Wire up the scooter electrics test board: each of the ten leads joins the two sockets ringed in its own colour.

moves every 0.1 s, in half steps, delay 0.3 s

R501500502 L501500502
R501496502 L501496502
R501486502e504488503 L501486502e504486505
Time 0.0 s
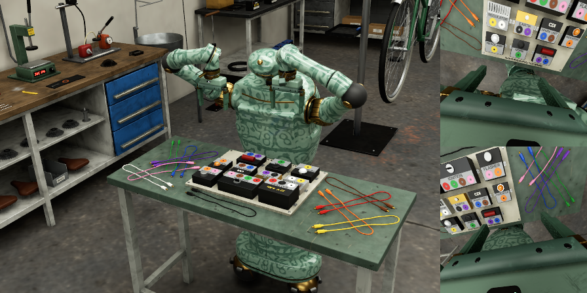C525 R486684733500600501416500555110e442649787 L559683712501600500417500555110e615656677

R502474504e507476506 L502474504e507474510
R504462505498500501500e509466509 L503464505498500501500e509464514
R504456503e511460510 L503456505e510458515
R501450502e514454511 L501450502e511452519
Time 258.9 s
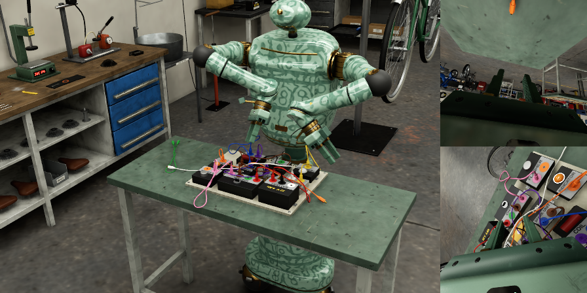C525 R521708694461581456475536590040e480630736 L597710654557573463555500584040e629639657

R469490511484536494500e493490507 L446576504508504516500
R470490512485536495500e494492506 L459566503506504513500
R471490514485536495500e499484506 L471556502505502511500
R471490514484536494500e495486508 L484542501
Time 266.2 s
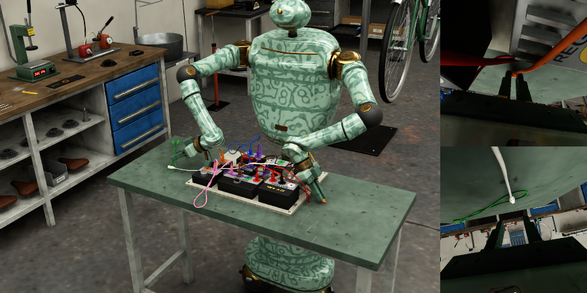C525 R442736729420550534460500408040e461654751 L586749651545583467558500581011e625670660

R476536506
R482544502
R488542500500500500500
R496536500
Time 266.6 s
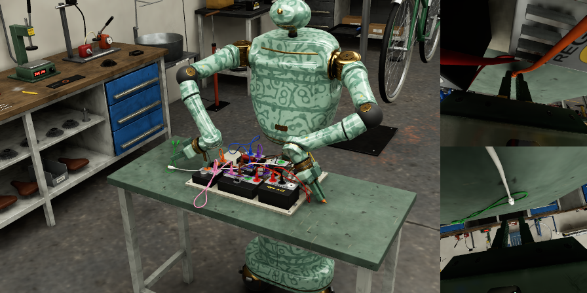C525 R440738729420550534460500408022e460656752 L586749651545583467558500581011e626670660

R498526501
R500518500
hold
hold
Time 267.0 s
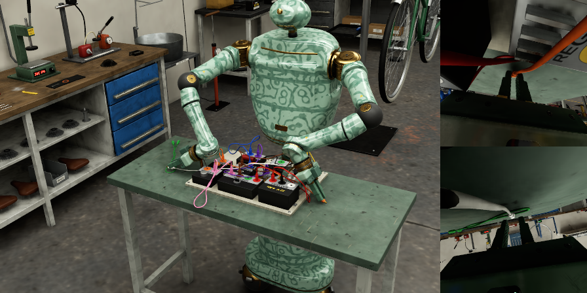C525 R437747729421550535460500408022e462663752 L586749651545583467558500581011e625670660

R500502500499500498478
hold
hold
hold
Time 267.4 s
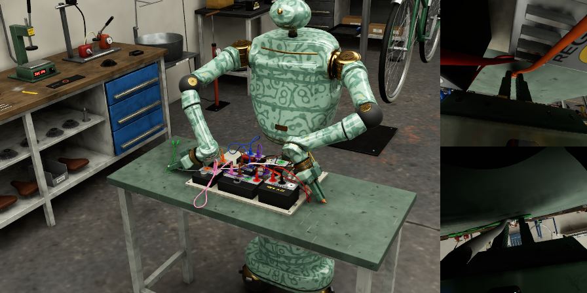C525 R437749729420550535460500408022e462665752 L586749651545583467558500581011e625670660

hold
hold
hold
hold
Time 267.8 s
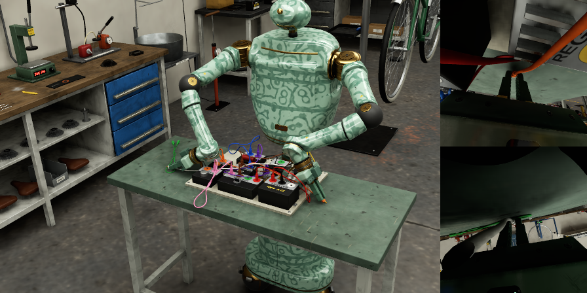C525 R437749729421550535460500408010e462665752 L586749651545583467558500581011e626670660

R500484500 L500484500
R503466498499502498500 L500470500501500502500
R511446495497506492500 L499460503507500510500
R523432492496512483500 L497460507514500517500
R540422484494518476500 L498462508518500524500
R553418475491522472500 L495464508521500529500
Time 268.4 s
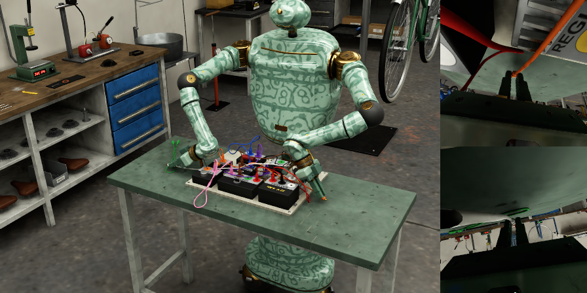C525 R438745729422551535459500409010e461662753 L586745651544584468558500581011e627668660

R565422468490524473500 L497466509521500532500
R574428464489524472500 L497466509521500532500
R584436457486524471500 L498466511520500530500
R588444452484524472500 L499464513521500529500
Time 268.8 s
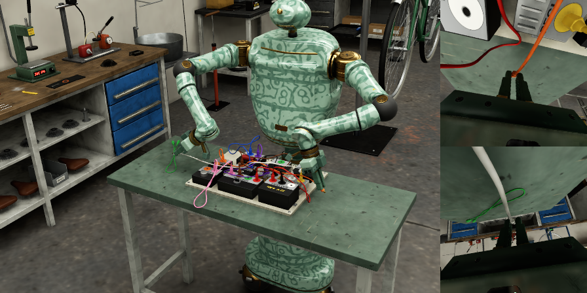C525 R446729725437566541448503415010e457650755 L585737653527594480558500581011e638663660

R591452448485522474500 L500466514521500529500
R591456446484522475500 L500466514522500531500
R596462442482520476500 L502466518521500532500
R598468441479518478500 L505466518520500530500
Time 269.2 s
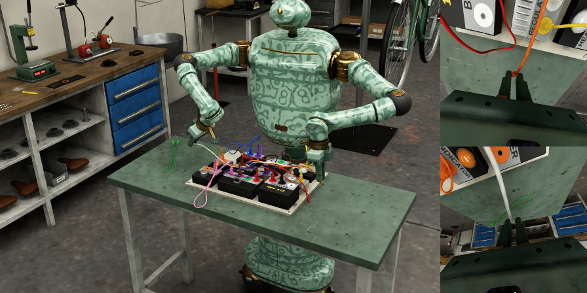C525 R464716715459581542435507425010e459643753 L585730655506600496558500582011e651660663

R597474440476518477500 L507468522521500529500
R597478437476516477500 L509470525522500531500
R597482437474514479500 L511480528521500532500
R601486435473512480500 L512492530520500530500
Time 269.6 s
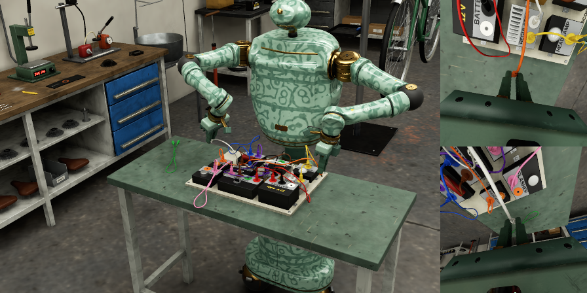C525 R485708703479592535426508433010e463643748 L585723659484598511557501582011e662657669

R600492433471510481500 L508504523520500527500
R597496432469508482500 L504512514519500526500
R599502429466506481500 L502512506511500517500
R599506429466504481500 L502506503
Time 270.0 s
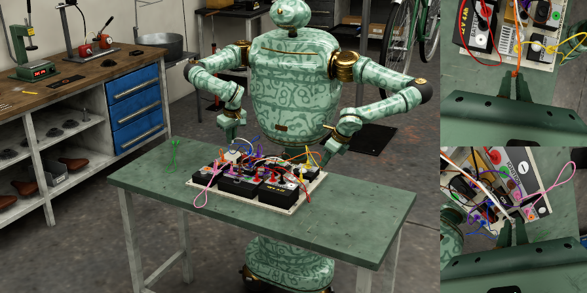C525 R505705689497598518421509440010e469648742 L587719665463589525557501582011e673655676

R599512431464502481500 L501502502
R596518431464500481500 L501502502500500500500
R594526432464498481500
R592536433464498481500
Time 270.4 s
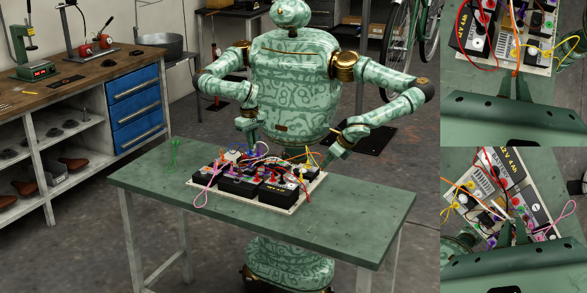C525 R526705674510599496419506441010e478656736 L588721666454583531557500582011e676655679

R582546439465496480500 L500498500
R567550449469496482500
R550554463477496486500
R534552475486498493500
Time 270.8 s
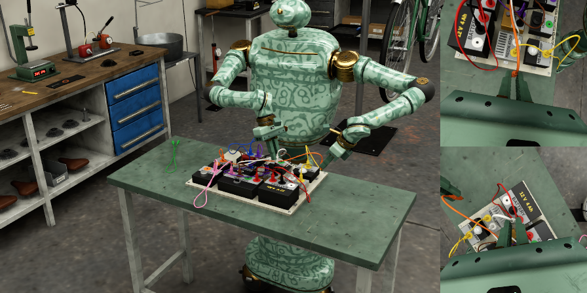C525 R546711660524593472420502439010e488667733 L588722666454583531557500582011e676655679

R520546487
R509532496
R504518500
R502508499
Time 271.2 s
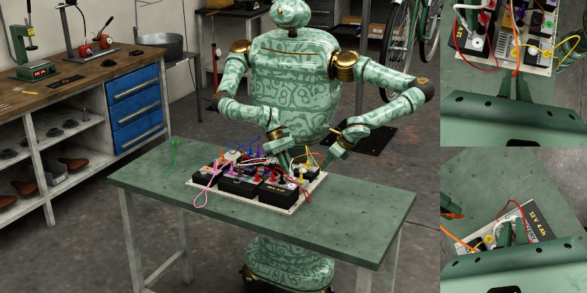C525 R555722653532586460422500437010e496679734 L588722666454583531557500582011e676655679

R500502500
hold
hold
hold
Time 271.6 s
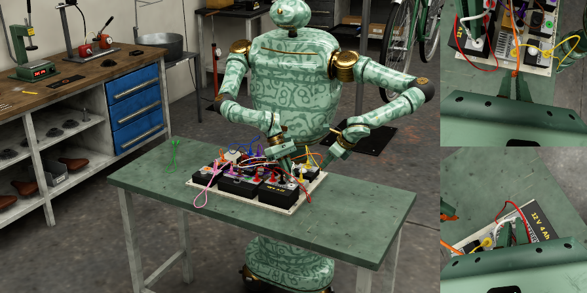C525 R556726652532586460422500437010e498682734 L588722666454583531557500582011e676655679

R500500500
R499502503
R500506504
R498510504
R499512503
R501514502
R500514500
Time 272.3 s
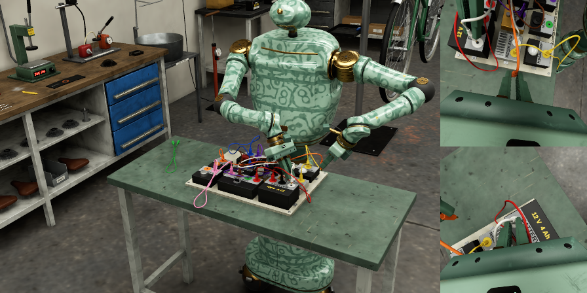C525 R556727653532586460422500437010e498682735 L588722666454583531557500582011e676655679

R500512500
R498510501500500500500
hold
hold
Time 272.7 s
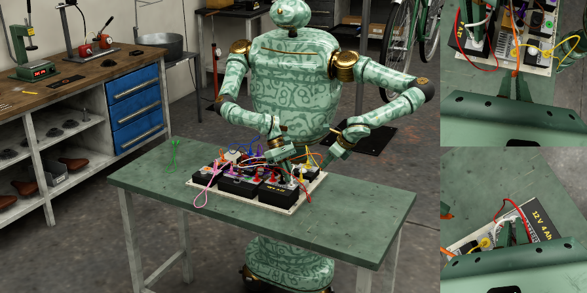C525 R556729653532586460422500437010e498683735 L588722666454583531557500582011e676655679

R500514500
R500518500
R498520501
R498518501
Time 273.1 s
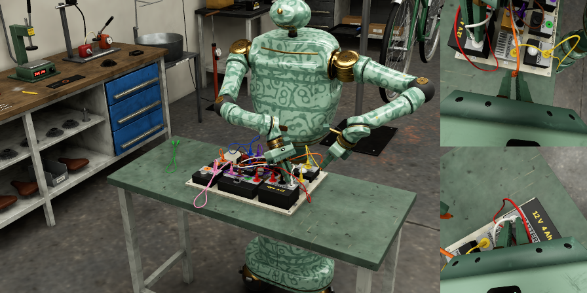C525 R556729653533585459422499437010e498684736 L588722666454583531557500582011e676655679

R498518501
hold
R498520501
R498518501
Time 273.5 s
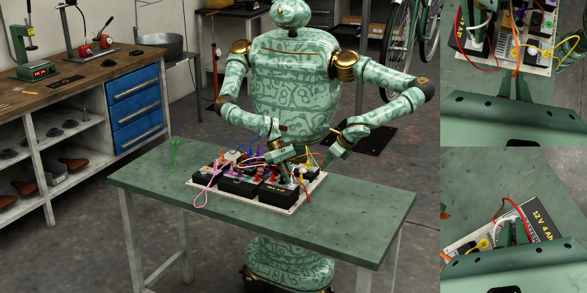C525 R556731653533585459422499437010e499685736 L588722666454583531557500582011e676655679

R498512501
R499508503
R499502503
R499500503
R499498503
hold
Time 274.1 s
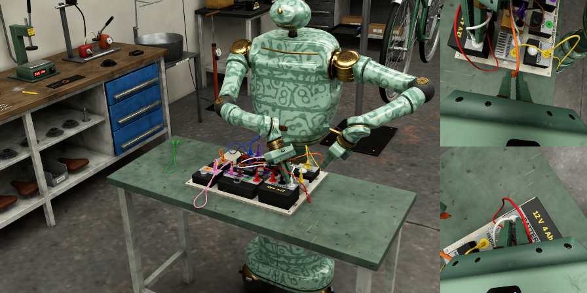C525 R556731653533585459422499437010e498685736 L588722666454583531557500582011e676655679

hold
R499498503501500502510
hold
R498498501500500500500
hold
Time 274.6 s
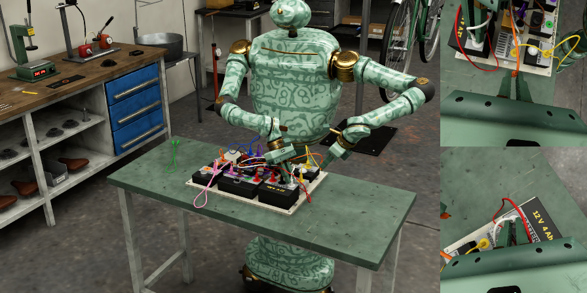C525 R556731653532586459422499437010e499684736 L588722666454583531557500582011e676655679

R499492503
R497476507
R488458515503500501500
R478442524509500503500
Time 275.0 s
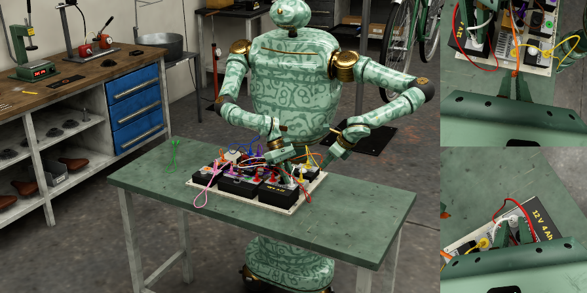C525 R556731653532586459422499437020e499684736 L588722666454583531557500582011e676655679

R466436536519500507520
R458436549528502510500
R448440560535502510500 L499490503
R438448566536502512500 L499474503
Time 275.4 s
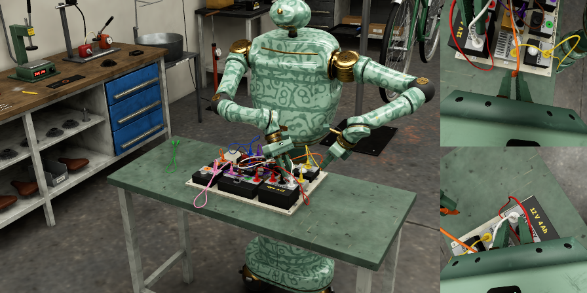C525 R553723655531587462422500438020e494680735 L588722666454583532557500582011e676655679

R433458570538504514500 L493456504500496500500
R430466576539504515500 L485440507500490500500
R428472580537504517500 L470428512500484500500
R426476584537504517500 L450422518501478502500
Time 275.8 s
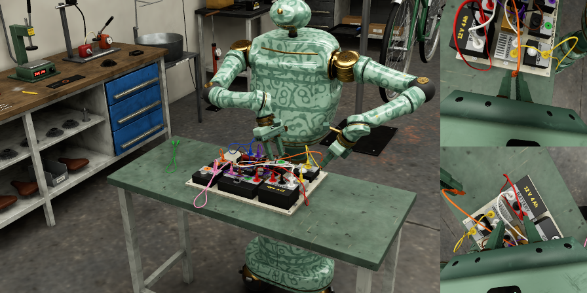C525 R543710667524595482421508440040e486667734 L588719666454583531557500582011e676655679

R422478586537506517500 L431426526503476501500
R422480589534506516500 L418438532503474501500
R420484590533508517500 L407452534501472502500
R423486591533508517500 L402466537501472502500e426502448
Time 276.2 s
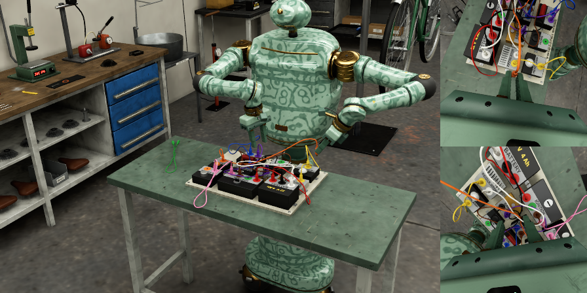C525 R528704683512599507417514445040e477656737 L581705668451583525547501588011e676652679

R424488592533508517500 L398478538501472502500e412500445
R424490592530510516500 L398488538501472502500
R426492591527512516500 L399496539501472502500
R427492593526512514500 L397502540501472502500
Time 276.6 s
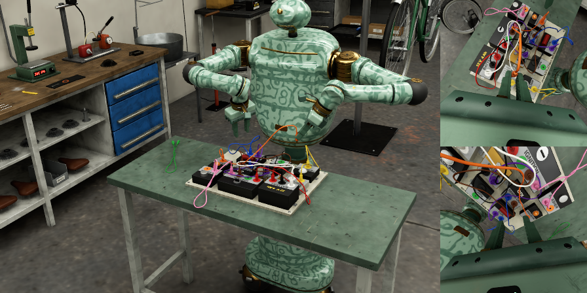C525 R512700702502596529413516453040e467648744 L563695675447583516529500596011e664653669

R429492593523512514500 L398510538501472502500
R429494593521514515500 L400516536502472499500
R431496592520516513500 L402522537502472499500
R431498592519516511500 L402528537500472500500
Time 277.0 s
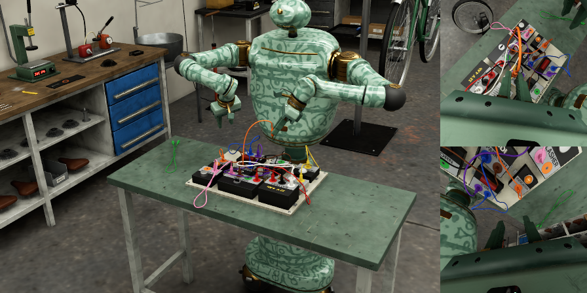C525 R496698721495588547408514463040e458642755 L541694683445583505509500600011e640654659

R433498591517516511500 L406532535500472500500
R436498592517518511500 L407538534500472500500
R436500592515520509500 L409544533500472500500
R436502592513520508500 L411550532501472502500
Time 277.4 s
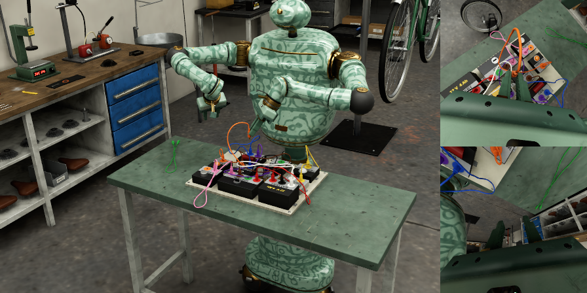C525 R481697740493580559404510475040e450638769 L520698690445583494489500599011e613655658

R436504589513518508500 L416556528501472502500
R438504588512520507500 L420562528500470500500
R442506583510520505500 L428568525500472500500
R450506573510518505500 L440572522500474500500
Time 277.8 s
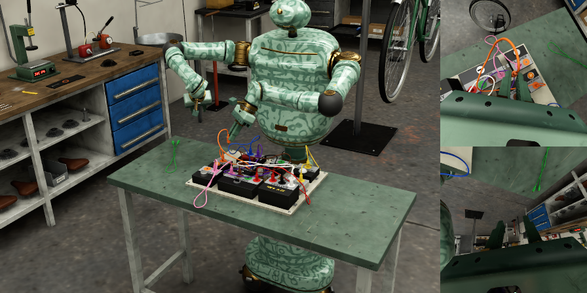C525 R467697759497574568401505490040e444636787 L500706697447583483469500595011e588659665

R457506559509514503500 L455572515500480500500
R466506546507510503500 L469564508500488500500
R476506532504506502500 L482554505500494500500
R488502515503504501500 L492540503
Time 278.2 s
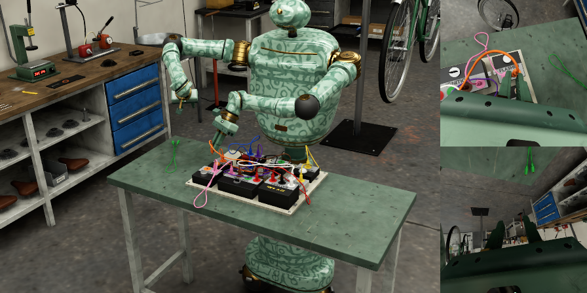C525 R455698777504568573400501504040e444634804 L484720703452583472450500587011e571667679

R498500504 L500526500
L501514497
L501508497
hold
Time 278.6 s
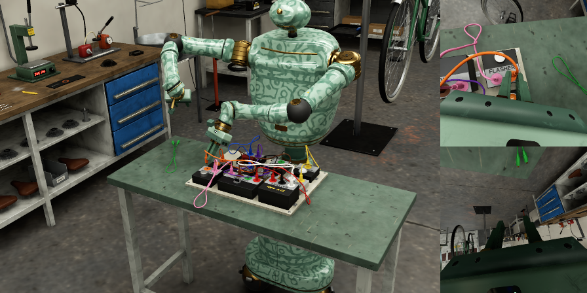C525 R450699784508566575401500510040e444634809 L479731705453583469446500584011e567673686

hold
hold
hold
hold
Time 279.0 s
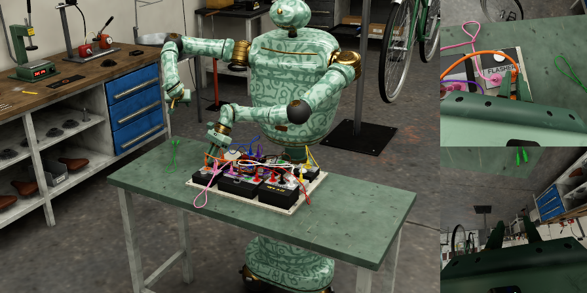C525 R450699784508566575401500510040e444634809 L478733705453583469446500584011e567674687

L503500501
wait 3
R492516503500494500500 L502502499
R483536506498490501500 L504506500
R474554512498486501500 L504512500
R468566513498484501500 L501514502
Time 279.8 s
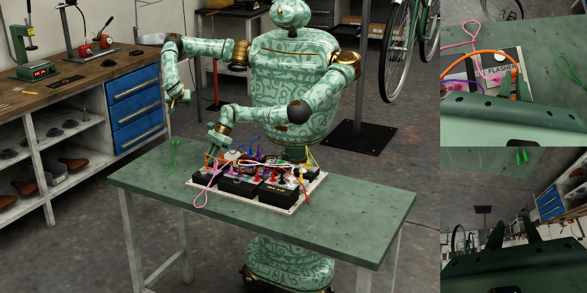C525 R450699784507566575400500510040e444634809 L479733705453583469446500584011e567674687

R465576513500480500500 L500514500
R465582513500480500500 L500514500
R467582512498480501500 L502514499
R473576510498482501500
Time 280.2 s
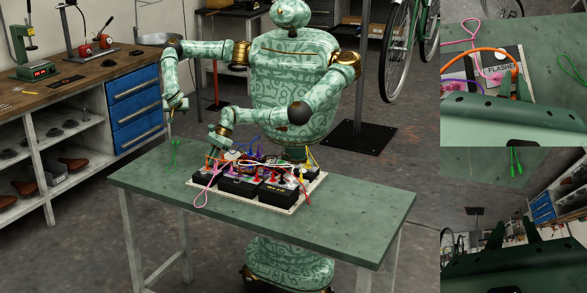C525 R444712786499566575400500499040e443639809 L479735705453583469446500584011e567676687

R480564506498484501500
R485550503500490500500
R492538503
R498526501498498501500
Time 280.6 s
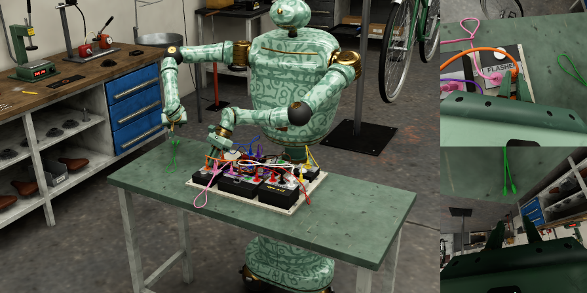C525 R438729789489566575401500485040e443647806 L479736705452582469446500584011e567676687

R500514500
R499506498
hold
hold
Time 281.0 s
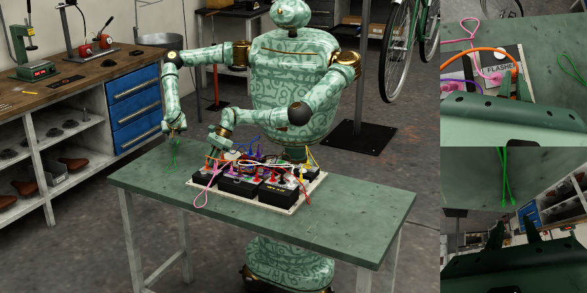C525 R436736789486566574402500482040e443652803 L479736705452582469446500584011e567676687

R500500500
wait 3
R498518497500500500477 L502514499
R497538495 L502518499
R496550493 L502522499
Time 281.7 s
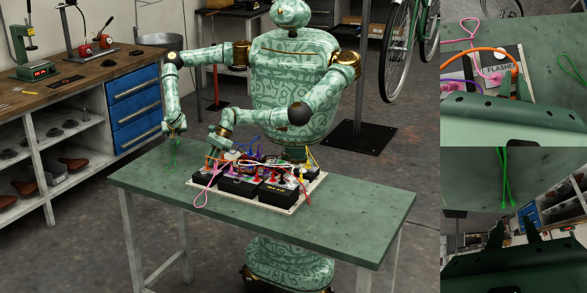C525 R436737789486566574402500481040e443652803 L479736705452582469446500584011e567676687

R496550493 L502522499
R498542497 L502518499
R499528498
R499516506 L502518499
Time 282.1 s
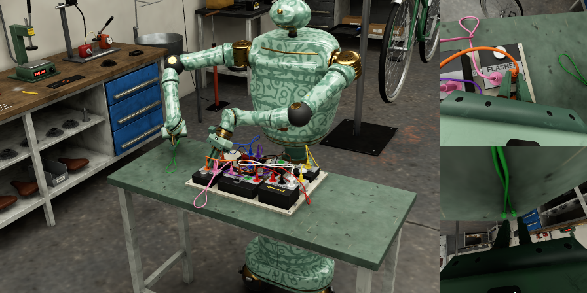C525 R436745788486566574402500482017e443657800 L479737705452582469446500584011e568677688

R496508512
R496508519 L502512499
R495508525 L502506499
R494508528 L503502498e498490497
